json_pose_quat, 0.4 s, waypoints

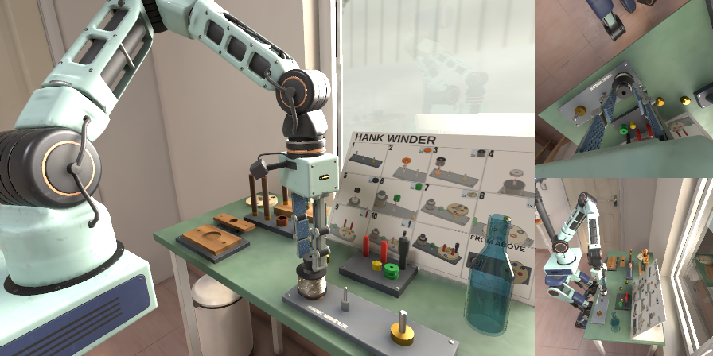R 333 -231 880, 1 0 -100, 42 91 1, 39. Base. Camera -71 -485 1157, 73 62 -27, 63 -77 -8
{"arm": {"position": [0.333, -0.231, 0.880], "rotation": [0.006, 0.217, 0.976, 0.002], "gripper": 0.039}, "base": [0.000, 0.000, 0.000]}

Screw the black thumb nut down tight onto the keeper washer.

{"arm": {"position": [0.331, -0.232, 0.879], "rotation": [-0.001, 0.003, 1.000, -0.003]}}
